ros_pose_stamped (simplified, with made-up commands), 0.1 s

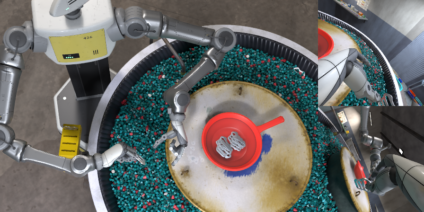R 594 147 264, 27 73 -63, -49 66 57, 0, tips 17 41 134, 18 56 136, 7 48 69, -11 45 61. L 613 265 292, 47 -74 -48, -78 -61 17, 59, tips 10 0 134, 16 -102 136, 7 -47 77, -11 -44 69. Base. Camera 1007 78 1885, -35 12 -93, 20 98 5
right_pose: {position: {x: 0.5941, y: 0.1472, z: 0.2639}, orientation: {x: -0.183, y: 0.883, z: 0.368, w: 0.227}}
right_gripper: {position: 0.0000}
right_thumb: {thumb_x: 0.0171, thumb_y: 0.0414, thumb_z: 0.1337}
right_index: {index_x: 0.0179, index_y: 0.0556, index_z: 0.1356}
right_middle: {middle_x: 0.0071, middle_y: 0.0475, middle_z: 0.0686}
right_ring: {ring_x: -0.0109, ring_y: 0.0453, ring_z: 0.0608}
left_pose: {position: {x: 0.6125, y: 0.2652, z: 0.2916}, orientation: {x: 0.791, y: -0.339, z: 0.420, w: 0.287}}
left_gripper: {position: 0.0587}
left_thumb: {thumb_x: 0.0103, thumb_y: 0.0001, thumb_z: 0.1343}
left_index: {index_x: 0.0163, index_y: -0.1022, index_z: 0.1359}
left_middle: {middle_x: 0.0070, middle_y: -0.0474, middle_z: 0.0773}
left_ring: {ring_x: -0.0111, ring_y: -0.0443, ring_z: 0.0686}
base: {forward: 0.0000, left: 0.0000, turn_left: 0.000}

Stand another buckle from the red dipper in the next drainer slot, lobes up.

right_pose: {position: {x: 0.5611, y: 0.1042, z: 0.2558}, orientation: {x: -0.255, y: 0.868, z: 0.340, w: 0.257}}
right_thumb: {thumb_x: 0.0191, thumb_y: 0.0610, thumb_z: 0.1258}
right_index: {index_x: 0.0223, index_y: 0.0349, index_z: 0.1257}
right_middle: {middle_x: 0.0071, middle_y: 0.0485, middle_z: 0.0677}
right_ring: {ring_x: -0.0109, ring_y: 0.0460, ring_z: 0.0604}
left_pose: {position: {x: 0.6115, y: 0.3000, z: 0.2875}, orientation: {x: 0.822, y: -0.365, z: 0.362, w: 0.245}}
left_gripper: {position: 0.0591}
left_thumb: {thumb_x: 0.0105, thumb_y: 0.0005, thumb_z: 0.1343}
left_index: {index_x: 0.0164, index_y: -0.1018, index_z: 0.1358}
left_middle: {middle_x: 0.0070, middle_y: -0.0473, middle_z: 0.0798}
left_ring: {ring_x: -0.0111, ring_y: -0.0434, ring_z: 0.0709}
base: {forward: 0.0001, left: 0.0000, turn_left: 0.000}
